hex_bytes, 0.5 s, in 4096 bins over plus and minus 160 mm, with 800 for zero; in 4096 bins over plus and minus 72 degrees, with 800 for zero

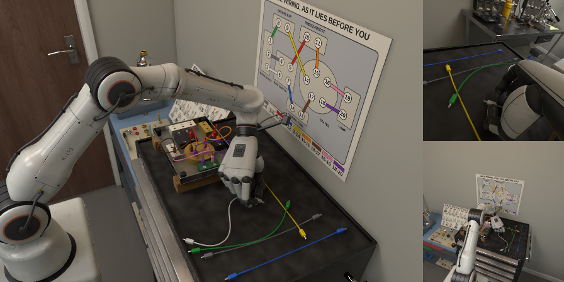R 133 740 687, 28 94 -20, -49 -4 -87, 0, tips 24 51 155, 26 82 158, 10 63 92, -14 59 82, -31 58 75. Base. Camera 740, 0 60 80, 100 0 0

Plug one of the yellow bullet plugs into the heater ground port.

800800800800800800F6C7FE7E08037FE8267F27F37FB8848027DE87E7F27FA83D800800800
